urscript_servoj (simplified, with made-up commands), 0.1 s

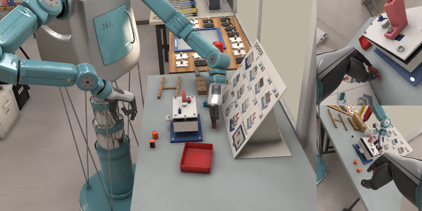R joints 36 80 -66 128 67 -34 -7, 326 -254 952, 0 1 -100, 58 82 0, 19, tips 15 23 124, 15 70 125, 7 44 74. L joints 49 7 -54 49 67 -51 -49, 528 23 839, 0 0 -100, -36 93 0, 12, tips 15 -28 125, 15 -66 126, 7 -44 74. Torso joints 411. Base. Camera 999 -1039 1599, -48 71 -51, 85 52 -9
right: servoj([0.6332, 1.3900, -1.1479, 2.2279, 1.1647, -0.5917, -0.1200])
right: rq_move(206)
right: set_thumb([0.015, 0.023, 0.124])
right: set_index([0.015, 0.070, 0.125])
right: set_middle([0.007, 0.044, 0.074])
left: servoj([0.8470, 0.1235, -0.9418, 0.8573, 1.1704, -0.8859, -0.8551])
left: rq_move(224)
left: set_thumb([0.015, -0.028, 0.125])
left: set_index([0.015, -0.066, 0.126])
left: set_middle([0.007, -0.044, 0.074])
set_torso([0.411])
set_base([0.000, 0.000, 0.0000])

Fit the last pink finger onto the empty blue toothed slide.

right: rq_move(205)
right: set_thumb([0.015, 0.024, 0.124])
left: rq_move(243)
left: set_thumb([0.015, -0.033, 0.125])
left: set_index([0.015, -0.059, 0.126])
left: set_middle([0.007, -0.044, 0.073])
